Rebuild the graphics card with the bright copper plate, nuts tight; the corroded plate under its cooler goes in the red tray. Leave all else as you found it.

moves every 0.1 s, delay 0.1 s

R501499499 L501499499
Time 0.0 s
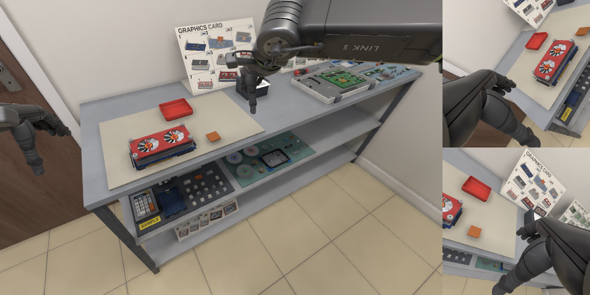C545 R516565354500600500486500599080t513490603i518589604m503590605r489590602l476588586e587519296 L421565309500600500514500401081t513510603i518411604m503410605r489410602l476412586e374530229

hold
Li501500500r500509501l500502501
Lm501500500r500536496l502520506
Li502500500m502500500r502554473l505545497
Lr502545457l506552474
Lr502522461l504534460
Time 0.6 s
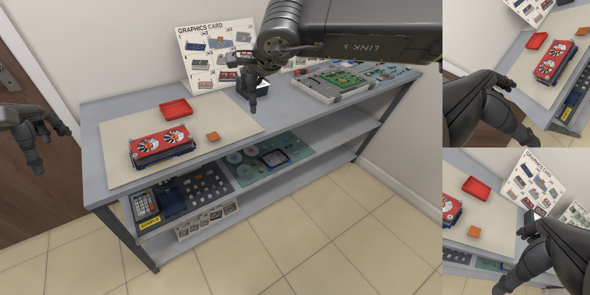C545 R516565354500600500486500599080t513490603i518589604m503590605r489590602l476588586e587519295 L421565309500600500514500401081t513510603i519411604m504410605r489445597l478433591e374530229

Lr501504479l502512467
Ll500501487
Ll501500498
Lr500500498l500500498
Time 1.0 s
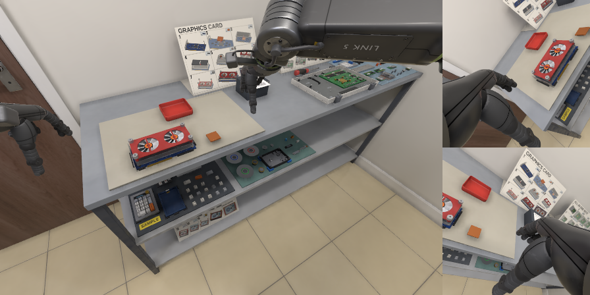C545 R516565354500600500486500599080t513490603i518589604m503590605r489590602l476588586e587519295 L421565309500600500514500401081t513511603i520411604m505410605r492467559l482468552e374530229

Ri501500500r500491501l500498501 Ll501500498
Rm501500500r500464495l502480506
Ri502500500m502500500r502446473l505455497 Lr500500499l500499499
Rr502455456l506448474
Rl504466460
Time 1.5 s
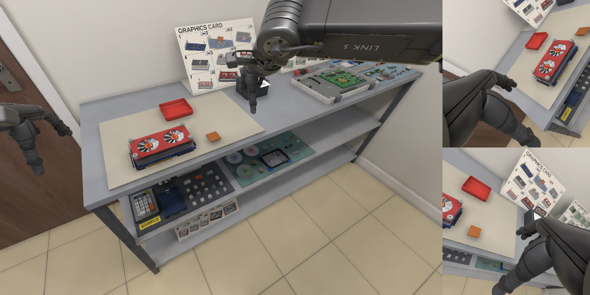C545 R516565354500600500486500599080t513490603i519589604m504590605r489555597l478567591e587519295 L421565309500600500514500401081t513511603i520411604m505410605r492467557l483468551e374530229

Rr501496480l502488467 Lr500499499
Rl500499487
Ri500499500r500501495l500501495 Li500501500
Rt500506501i500491501m500494500 L507501503500509500500t500494501i500509501m500506500
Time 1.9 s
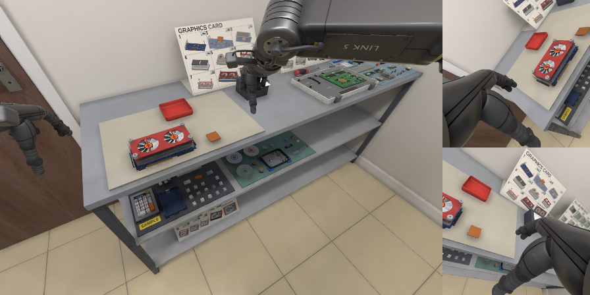C545 R516565354500600500486500599080t513489603i520589604m505590605r492533559l482532552e587519295 L421565309500600500514500401081t513511603i520411604m505410605r492466556l482467550e374530229

Rt500511501i500486501m500488500 L517503510500523500500t500489501i500514501m500512500e499507513
Rt500511501i500486501m500488500 L526505518500536500500t500489501i500514501m500512500e500506520
Rt500512500i500488500m500488500 L532506522500544500500t500488500i500512500m500512500
Rt500512500i500489500m500488500 L536507525501549499500t500488500i500511500m500512500
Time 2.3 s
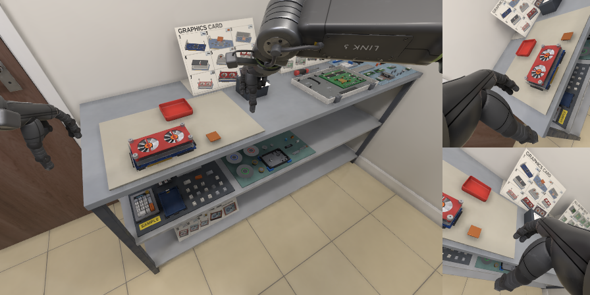C545 R516565354500600500486500599066t513499604i520576606m505579605r492534555l482533550e587519296 L425566312500600499495499400066t513501604i520424605m505421605r492466555l482467550e374531232

Rt500513500i500489500m500488500 L537506525501551499500t500487500i500511500m500512500
Rt500513500i500488500m500488500 L538506526502551499500t500487500i500512500m500512500
Rt500511500i500495500m500488500 L538506526502551498500t500489500i500505500m500512500
Rt500509500i500494500m500495500 L538507526501551498500t500491500i500506500m500505500e522500554
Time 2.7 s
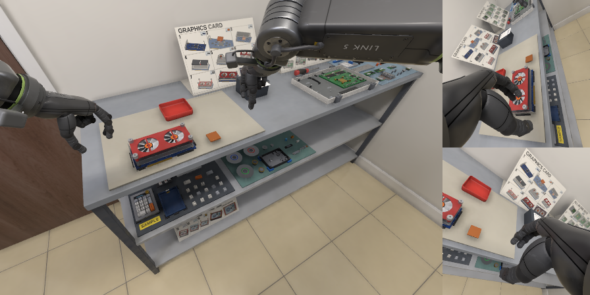C545 R516565354500600500486500599038t513513605i520562606m505565605r492534555l482533550e587519295 L436568320499600499443498418038t513487605i520438606m505435605r492466555l482467550e377529243

Rt500503500m500495500 L539507526501551498500t500497500m500505500e527503558
Rt500503500 L539507526501552498500t500497500e533506561
Rt500507499i500495499m500494499 L539507526501552498500t500493499i500505499m500506499r500500499
Rt500502500i500500499m500499500 L539507524501550498500t500498500i500500499m500501500r499500500e545511561
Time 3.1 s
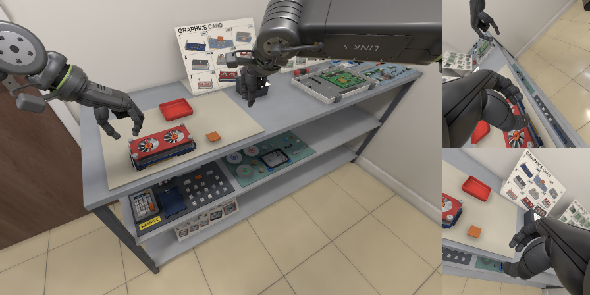C545 R516565354500600500486500599024t513520605i520557606m505558605r492534555l482533550e587519295 L448571329499600499408498462024t513480605i520443606m505442605r492466555l482467550e385529261

Ri500501500 L537507523501548498500i500499500r500500501e551511558
L530505517501538499500r500500501e545509545
L519503510501524499500e530506527
Rt500499500 Lt500501500
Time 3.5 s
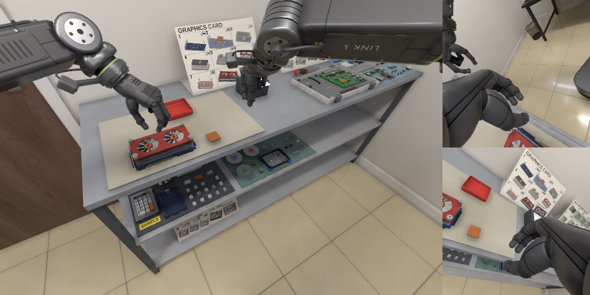C545 R516565354500600500486500599021t513523605i520557605m505556605r492534555l482533550e587519295 L459573336500600499401500514021t513477605i520443605m505444605r492466556l482467550e399532279

R499499498
hold
hold
hold
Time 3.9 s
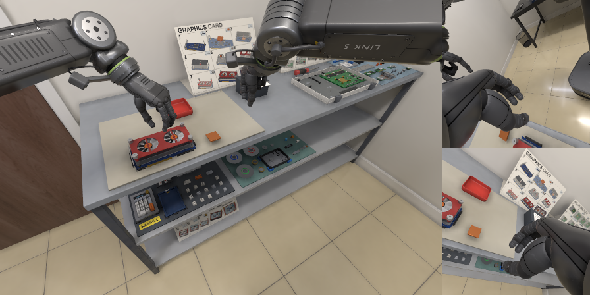C545 R516565354500600500486500599022t513522605i520557605m505557605r492534555l482533550e587519295 L462573338500600500403500524022t513478605i520443605m505443605r492466556l482467550e403533282

R498500498499501502500
R493502494497502506500e498499501
R485504488494504512500e498498500
R477505482489508518500e496496500
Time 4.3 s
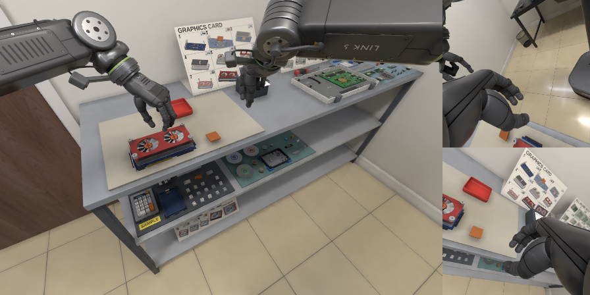C545 R514566353496600498487502599022t513522605i520557605m505557605r492534555l482533550e587519295 L462573338500600500403500524022t513478605i520443605m505443605r492466556l482467550e403533282

R469506477484512525500e495495500
R461505471478517531500e494493499
R455502467472523537500e494492498
R451497465465530542500e493491498
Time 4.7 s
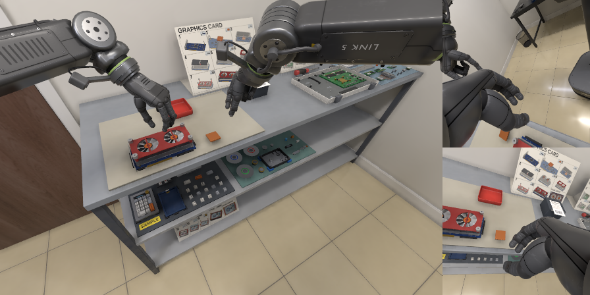C545 R503568345468593482498518598022t513522605i520557605m505557605r492534555l482533550e586517295 L462573338500600500403500524022t513478605i520443605m505443605r492466556l482467550e403533282

R450490466458537546500e493490497
R451483470451545548500e492488496
R455478479444553550500e492487495
R462474492437560550500e491487495
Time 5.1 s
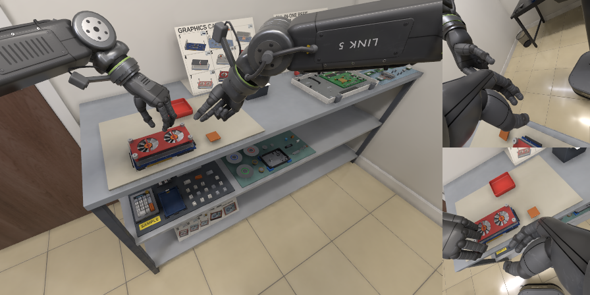C545 R485563334419551472515564575022t513522605i520557605m505557605r492534555l482533550e583513293 L462573338500600500403500524022t513478605i520443605m505443605r492466556l482467550e403533282

R473474506430567551500e491487494
R483473519425571552500e490487494
R491474528421573554500
R497477531419573555500
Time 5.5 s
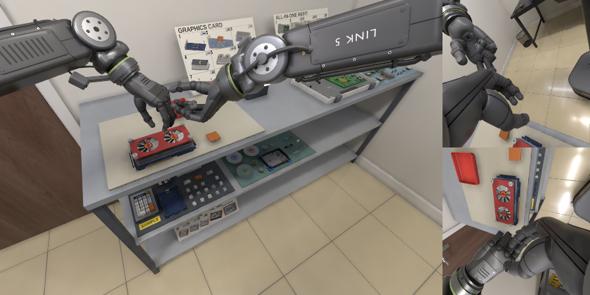C545 R475553338404494527493600499022t513522605i520557605m505557605r492534555l482533550e580508291 L462573338500600500403500524022t513478605i520443605m505443605r492466556l482467550e403533282

R503484529419572556500
R508493524419571557500e481486496
R514503517422572558500e480486496
R520513510426573558500e479486495
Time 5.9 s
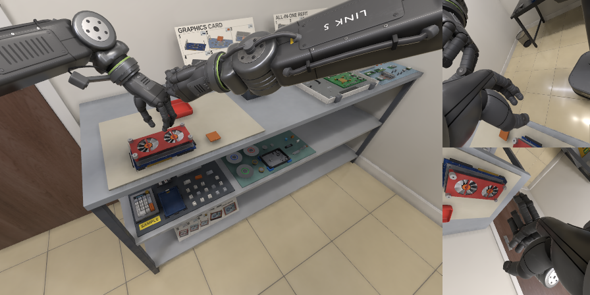C545 R477548350460508591420546461022t513522605i520557605m505557605r492534555l482533550e575503289 L462573338500600500403500524022t513478605i520443605m505443605r492466556l482467550e403533282

R525521502432574557500e479487495
R528526494439575554500e479488494
R530528486446576551500e479488493
R531529479454576545500e479488493
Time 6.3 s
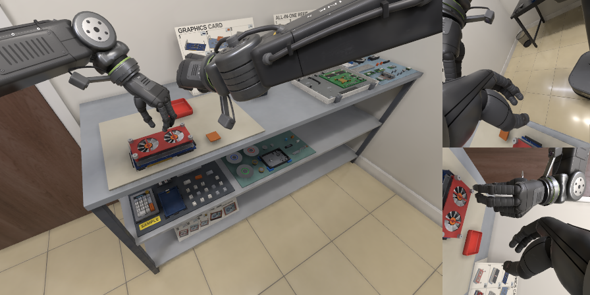C545 R487557351508569572407479531022t513522605i520557605m505557605r492534555l482533550e569499288 L462573338500600500403500524022t513478605i520443605m505443605r492466556l482467550e403533282

R532528473462575539500e480489493
R532525469469572533500e481490493
R531522466476568526500e482491493
R529518465481563520500e483492494
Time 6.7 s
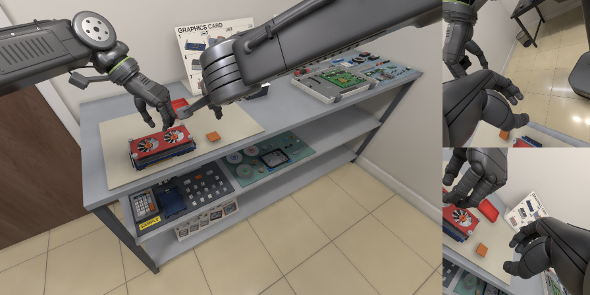C545 R497567341510596525474479594022t513522605i520557605m505557605r492534555l482533550e563496285 L462573338500600500403500524022t513478605i520443605m505443605r492466556l482467550e403533282

R527515466485556514500e485494495
R523511468489549510500
R520508472492540506500
R516505477494532504500
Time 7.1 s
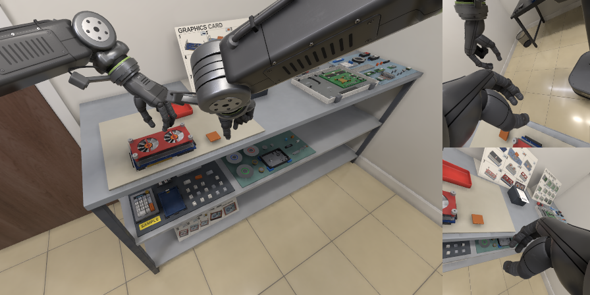C545 R505572330502600505536495593022t513522605i520557605m505557605r492534555l482533550e559493283 L462573338500600500403500524022t513478605i520443605m505443605r492466556l482467550e403533282

R511503483496523502500
R507502489498514501500
hold
hold
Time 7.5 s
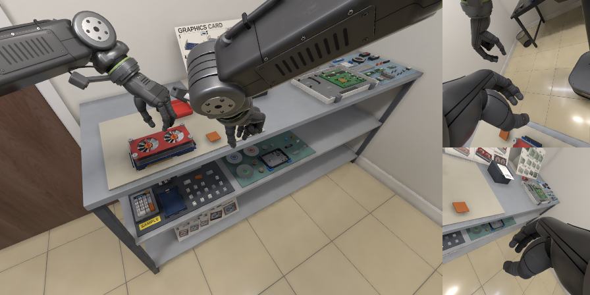C545 R508573325500600500558500581022t513522605i520557605m505557605r492534555l482533550e557492282 L462573338500600500403500524022t513478605i520443605m505443605r492466556l482467550e403533282

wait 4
R500499498
R501499498
hold
R501499498
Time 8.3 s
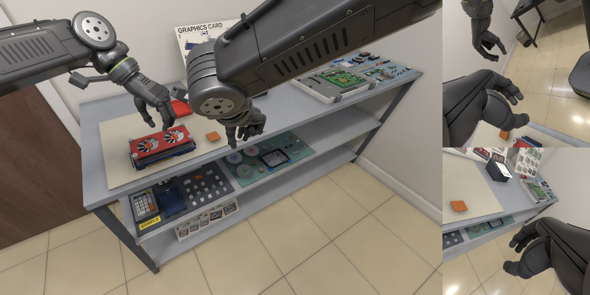C545 R509573325500600500559500581022t513522605i520557605m505557605r492534555l482533550e557492282 L462573338500600500403500524022t513478605i520443605m505443605r492466556l482467550e403533282

hold
hold
hold
B505498505
B514494517
